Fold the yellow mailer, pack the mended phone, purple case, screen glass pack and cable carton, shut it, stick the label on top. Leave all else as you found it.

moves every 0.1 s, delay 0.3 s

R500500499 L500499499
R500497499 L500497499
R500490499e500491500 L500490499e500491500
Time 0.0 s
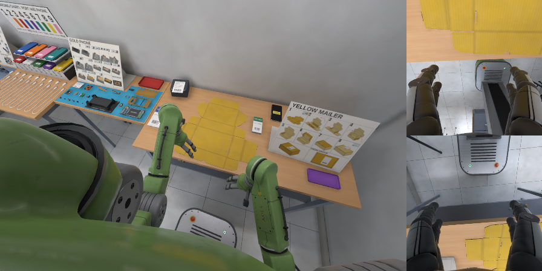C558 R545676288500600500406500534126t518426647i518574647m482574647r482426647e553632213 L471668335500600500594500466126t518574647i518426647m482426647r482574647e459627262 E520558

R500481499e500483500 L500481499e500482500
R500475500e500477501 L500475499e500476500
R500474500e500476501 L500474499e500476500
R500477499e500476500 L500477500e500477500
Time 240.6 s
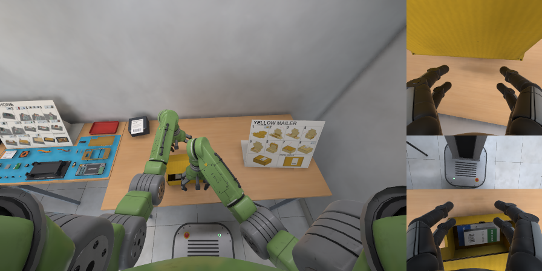C556 R492679302491597479401489492075t519454646i518545646m482546647r482454647e542626253 L469689360513599502401513490093t518555647i518446646m482446647r482554647e455629283 E500555

L502479463498500511500t500495500i500507500m500507500r500492500
L502491473498500508500t500501500i500497500m500498500r500502500
L502503483t500501500
R500500502 L501509488
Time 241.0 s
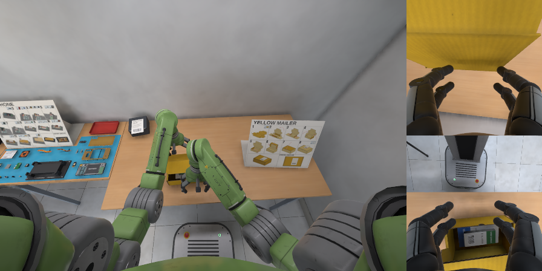C555 R492678300492597479401490491075t519454646i518545646m482546647r482454647e543625252 L468677346505600502401505489080t518549647i518453647m482452647r482548647e455630272 E500555

R499501505 L501509489i500496500
R499505508 L501506493
R499510508
R499514508502500500500 L501500498i500498500
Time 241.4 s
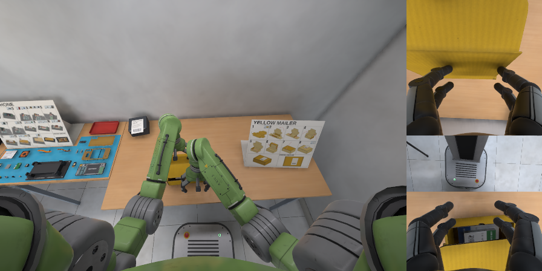C555 R492678301491597478401489491075t519454646i518545646m482546647r482454647e543625252 L468677339500600501401500489082t518550647i518452647m482450647r482549647e456630265 E500555

R500517508504500500500
R500517510506500501500 Li500498500
R499516512508500501500r500499500
R498515514509500501500
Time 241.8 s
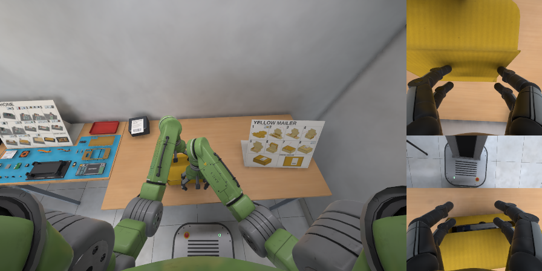C555 R491683304492597479401490491075t519454646i518545646m482546647r482454647e542627255 L469678338500600501401500489084t518550647i518450647m482450647r482549647e456631263 E500555

R498513516510500501500
R498509518512500502500
R499506517513500502500 Li500499500
R500503510513500502500 L501505494
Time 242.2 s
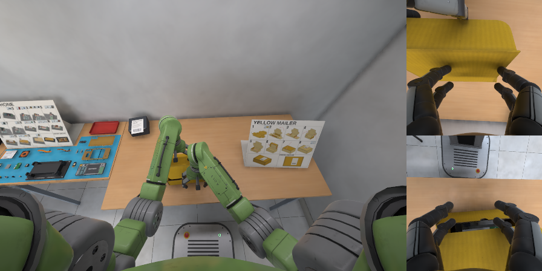C555 R491690309491599489401490490075t519454646i518545646m482546647r482454647e542631254 L469678338500600501401500489084t518550647i518450646m482450647r482549647e456631264 E500555

R501500502513500501500m500501499 L501510490
R501499497513500501500r500501500 L501513488
R501499496512500502500e513501483 L502513488
R501500496509500502500e511499486 L501513489i500500501
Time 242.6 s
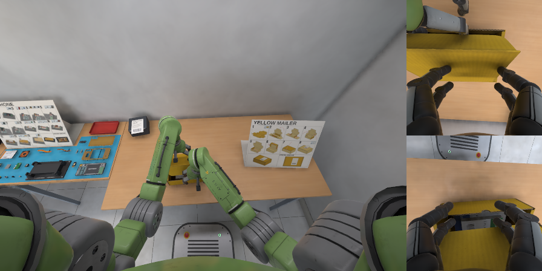C555 R491693315489599505401489488075t519454646i518545646m482546647r482453647e544633251 L469679338500600501401501488084t518550647i518449646m482450647r482549647e456631263 E500555

R501500496506500501500 L501512491
R501500495504500500500 L500512493
R501498492503500500500 L501511494
R501494487 L500508495i500501500
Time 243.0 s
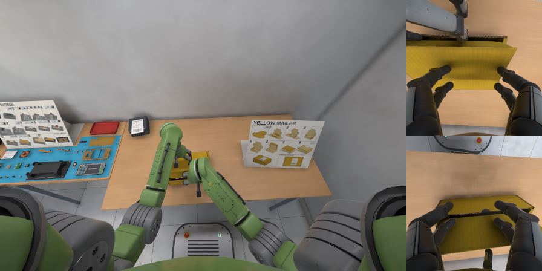C555 R491694314487597519401489487075t519454646i518545646m482546646r482454647e549634244 L469684334500600501401500489085t518550647i518449647m482450647r482549647e455633260 E500555

R504489483m500500501 L500505497i500502500
R515480483498498499500 L500507496
R528475488495496498500 L501511495
R538477504494493497500 L501514494
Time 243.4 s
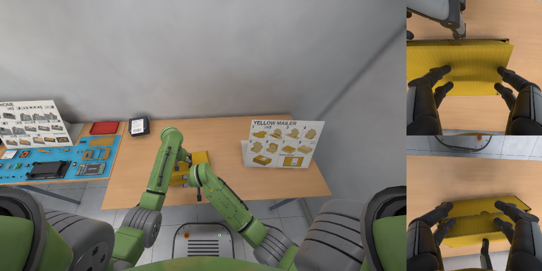C555 R491692310487597522401490487075t519454646i518545646m482546646r482454647e552634241 L469688332500600500401500489085t518550647i518449647m482450647r482549647e455634257 E500555

R541482521493490495500 L500515495i500502500
R542488531494488494500 L500516494i500502500
R541491535495488494500 L500516493
R540495535497489495500 L500510494i500502500
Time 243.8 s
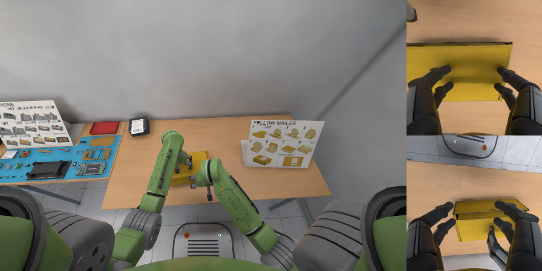C555 R503683309488598516402491480075t519454646i518545646m482546647r482454647e555631237 L469692331500600500401500489084t518550647i518450647m482450647r482549647e454636256 E500555

R540497536498490496500 Li500501500
R540499536499490496500 Li500499500
R537499534499491496500
R524499522
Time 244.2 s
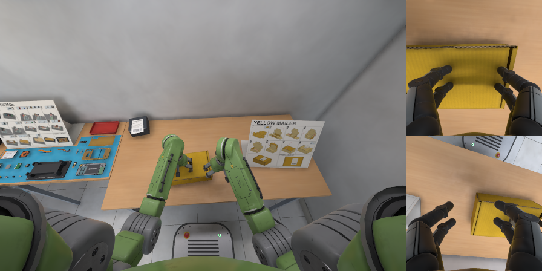C555 R520680323492599508406496465075t519454646i518545646m482546647r482454647e550628244 L470696330500600501401500489083t518550647i518451647m482450647r482549646e454637253 E500555

R510499509500498498500
R502500500
hold
hold
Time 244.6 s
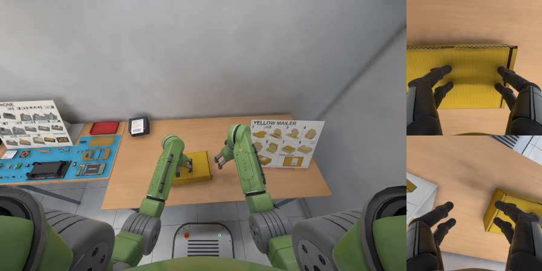C555 R532680334495600506410498456075t519454646i518545646m482546647r482454647e548626255 L470696329500600502401500489084t518550647i518450647m482450647r482550646e454637253 E500555

hold
R481498509499489499500t500506500i500494500m500495500r500506500 L497485500r500500501
R462497518497478497500t500511500i500489500m500489500r500511500 L492469503499499499500t500497500i500503500m500503500r500497501
R451496523496473496500t500512500i500488500m500489500r500512500 L480467513505489496500t500492500i500508500m500509500r500491500
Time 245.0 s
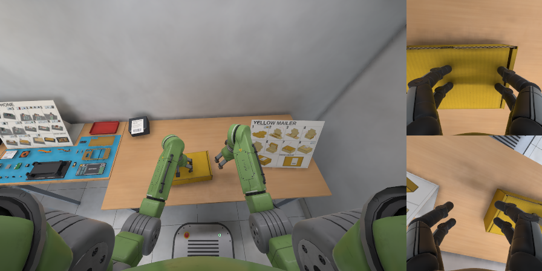C555 R532680334496600506410499456075t519454646i518545646m482546647r482454647e548626255 L470696329500600502401500489084t518550647i518450647m482450647r482550646e454637253 E500555

R454496522497475497500t500512500i500488500m500488500r500512500 L468479519510479493500t500488500i500512500m500512500r500489500e494501496
R470496513498484498500t500511500i500488500m500488500r500512500e485486523 L460488523513473491500i500512500m500512500r500489500e493505494
Rt500502500i500497500m500496499r500504499e495491508 L457493525513472490500t500494500i500512500m500512500r500488500e493505496
Rt500506499i500491498m500491498r500509498e500495500 L457494525514472491500t500493500i500512500m500512500r500488500e494505498
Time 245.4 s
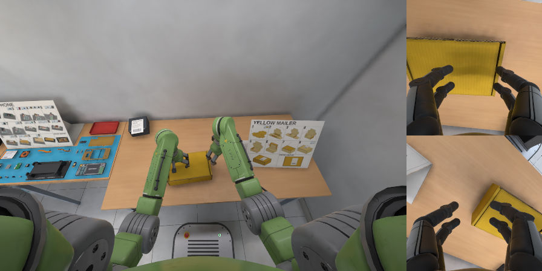C555 R517679341499600501427500432054t519465646i518535646m482537647r482464647e543623265 L464687332503600506402504479074t518545647i518455647m482455647r482545647e453635253 E500555

R502500498501500501500t500503500i500497500m500496500r500503500 L457496525514472491500t500489500i500511500m500511500r500488500
Rt500503500i500496500m500495500r500504500 L457495527514472491500t500489500i500505500m500505500r500494500
Ri500500501m500500501r500500501 L457496528514472491500t500495500i500504500m500504500r500496500
Rm500500501 L457497528514472492500t500498499i500503499m500503499r500497499
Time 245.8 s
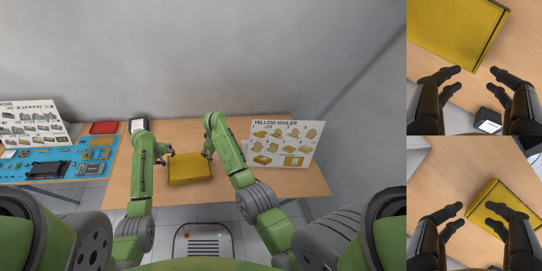C555 R513678343501600500434500425036t519473646i518526646m482527646r482474646e540619271 L447683343511596526419524446049t518535647i518469647m482469647r482531647e451636251 E500555

Rm500501500 L456497528515472492500t500496499i500509498m500509498r500491498
L457496528515472491500t500498499i500502499m500503499r500497499
L458495527515472491500t500495499i500505499m500506499r500494498
L458495527514472491500t500501501i500496501m500497501r500504501
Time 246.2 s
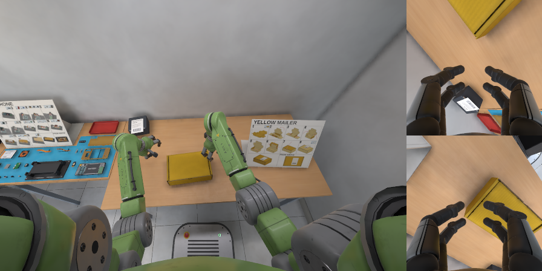C555 R513678343500600500434500425034t519475646i518525646m482526647r482475646e540619271 L429682355508588548449545426036t518527646i518475646m482475646r482525647e448638253 E500555

Rm500499500 L458496527514471491500i500497501
L458496528514471491500m500496501
L461497526514473492500
L476497517509483496500
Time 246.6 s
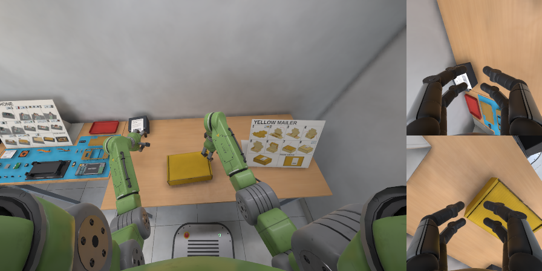C555 R513678343500600500434500425034t519475646i518525647m482526646r482475647e540619271 L411680368497576565487564424030t518524646i518478646m482478646r482522646e445638256 E500555

L492497506504493499500
hold
L502498499
hold
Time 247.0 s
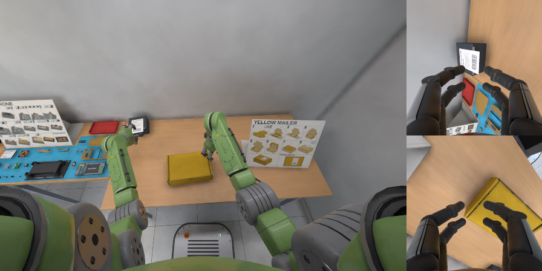C556 R513678343500600500434500425034t519475646i518525647m482525646r482475647e540619271 L397679376483567572515574435034t518525647i518475646m482476646r482525647e442638261 E500555

hold
hold
L501500500
hold
